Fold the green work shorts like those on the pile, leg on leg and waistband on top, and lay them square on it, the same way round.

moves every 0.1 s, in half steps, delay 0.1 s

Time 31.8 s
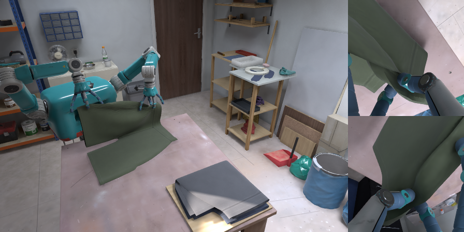C529 R383629517521591464545458421001t500505619i575500621m500520621r425500622e310584499 L461654564500600500450500586000t500495619i576500621m500481620r424500621e458596636

hold
R498496505 L497496508
R502496504 L499496507
L502498504
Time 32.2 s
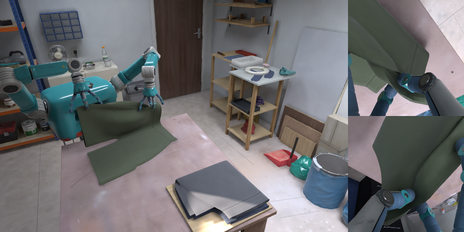C529 R382629517521591464545458421001t500505619i575500621m500520621r425500622e309584499 L461654564500600500450500587000t500495619i576500621m500481620r424500621e459596636

hold
hold
R499496503
L501498502500498500500
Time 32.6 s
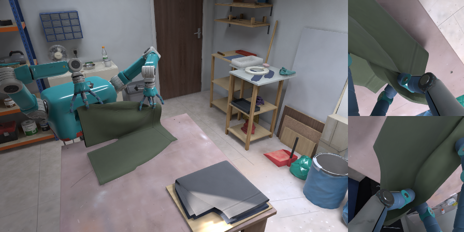C529 R383629517521591464545458421001t500505619i575500621m500520621r425500622e310584499 L461654564500600500450500587000t500495619i576500621m500481620r424500621e459596636

L498498501500500500500 B500500500
hold
hold
L500496500
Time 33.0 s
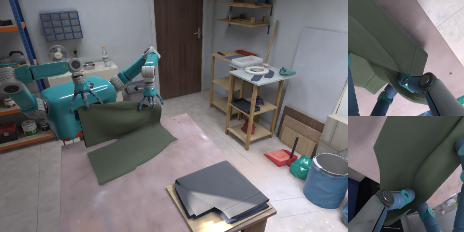C529 R382629518521591464545458421001t500505619i575500621m500520621r425500622e309584500 L460654565500600500450500586000t500495619i576500621m500481620r424500621e458596637

R500500496
hold
L496496502
hold
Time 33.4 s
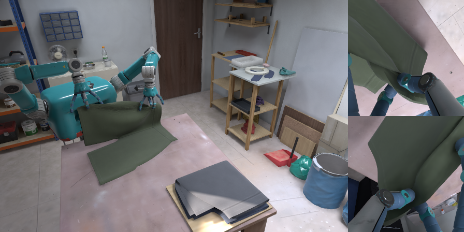C529 R383629517521591464545458421001t500505619i575500621m500520621r425500622e310584499 L461654564500600500450500587000t500495619i576500621m500481620r424500621e459596636

L500498500
hold
hold
R499496503 L500496504
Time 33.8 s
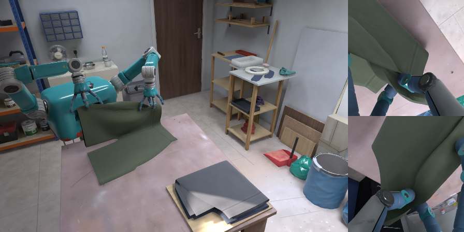C529 R383629517521591464545458421001t500505619i575500621m500520621r425500622e310584499 L461654564500600500450500587000t500495619i576500621m500481620r424500621e459596636

hold
hold
hold
hold
